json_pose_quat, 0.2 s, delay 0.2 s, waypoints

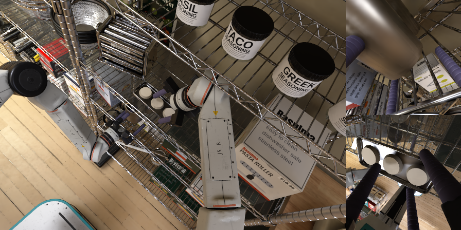R 689 -81 298, 0 45 -89, 87 -44 -22, 82. L 720 77 -2, 100 0 1, 0 -86 -50, 116. Camera 338 -263 937, 47 19 -86, 63 -76 17
{"right": {"position": [0.689, -0.081, 0.298], "rotation": [0.200, -0.841, -0.489, -0.116], "gripper": 0.082}, "left": {"position": [0.720, 0.077, -0.002], "rotation": [0.184, -0.681, 0.184, -0.685], "gripper": 0.116}}

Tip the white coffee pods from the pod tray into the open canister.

{"right": {"position": [0.688, -0.081, 0.298], "rotation": [0.201, -0.841, -0.489, -0.116], "gripper": 0.067}, "left": {"position": [0.721, 0.077, -0.002], "rotation": [0.183, -0.682, 0.183, -0.684], "gripper": 0.083}}
